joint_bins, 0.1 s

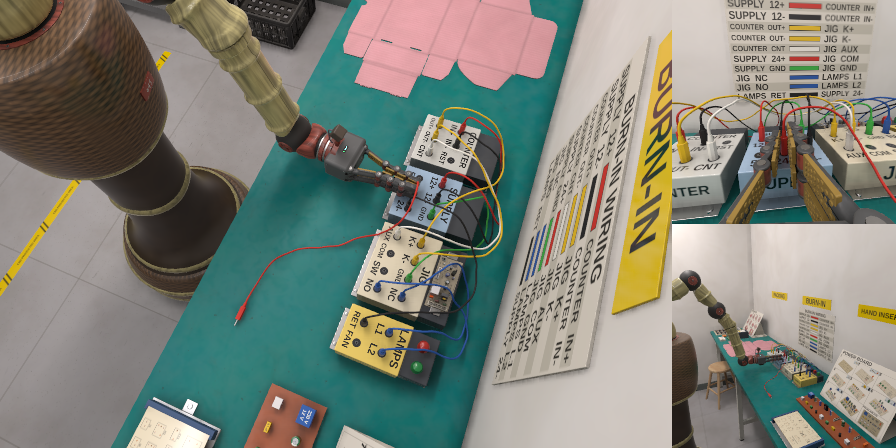R joints 5 58 75 30 -163 72 -6, 778 -146 79, 93 -36 -3, -36 -93 2, 10. Torso joints 403. Base. Camera 711 -588 895, -8 38 -92, 99 11 -5

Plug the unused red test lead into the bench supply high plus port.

128 128 128 128 128 128 128 48 128 128 128 128
